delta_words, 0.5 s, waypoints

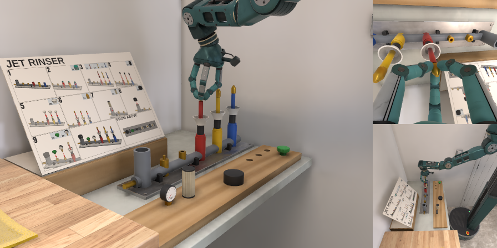R 47 184 1074, -19 98 -8, -91 -21 -37, 10, tips 0 -12 151, 12 7 151, -12 7 151. Base. Camera 382, 0 25 97, 100 0 0

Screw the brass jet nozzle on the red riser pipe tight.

R up 2 near 2 cw 54 close 2t500519489i476486482m524486483 B500500500
